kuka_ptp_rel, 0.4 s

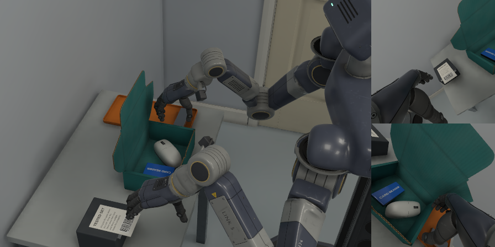R joints 17 43 -38 106 17 -105 20, 508 -115 114, -2 -5 -100, 98 17 -2, 67, tips 15 6 125, 21 87 125, 4 88 125, -12 88 121, -27 87 110. L joints 77 72 -53 118 69 -98 26, 419 327 210, 0 0 -100, -100 0 0, 96, tips 15 12 123, 21 -106 124, 4 -106 125, -13 -107 122, -28 -104 102. Torso joints 458. Base. Camera 184 1006 1121, 19 -72 -66, -96 -26 1

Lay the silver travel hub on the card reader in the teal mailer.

R: PTP_REL {A1 10.73, A2 -4.18, A3 0.93, A4 0.71, A5 -0.36, A6 2.47, A7 -5.17}
R: GRIP(67.2)
L: PTP_REL {A1 0.04, A2 -0.08, A3 -0.06, A4 -0.01, A5 -0.06, A6 0.06, A7 -0.07}
